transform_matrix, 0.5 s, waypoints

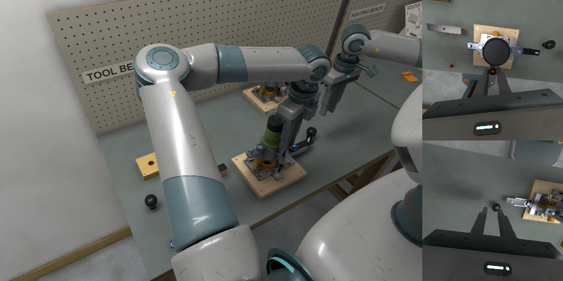R 497 -418 147, 0 0 -100, 0 100 0, 31. L 417 -160 181, 0 0 -100, 25 -97 0, 21. Base. Camera 38 309 761, 61 -34 -71, -49 -87 0
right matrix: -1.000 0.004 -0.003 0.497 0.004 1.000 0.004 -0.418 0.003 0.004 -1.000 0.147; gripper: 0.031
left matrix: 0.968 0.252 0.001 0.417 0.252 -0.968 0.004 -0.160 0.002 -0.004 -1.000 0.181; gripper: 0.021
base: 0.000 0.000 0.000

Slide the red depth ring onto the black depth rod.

right matrix: -1.000 0.004 -0.004 0.497 0.004 1.000 0.004 -0.418 0.004 0.004 -1.000 0.147
left matrix: 0.968 0.251 0.001 0.417 0.251 -0.968 0.004 -0.160 0.002 -0.004 -1.000 0.168; gripper: 0.000
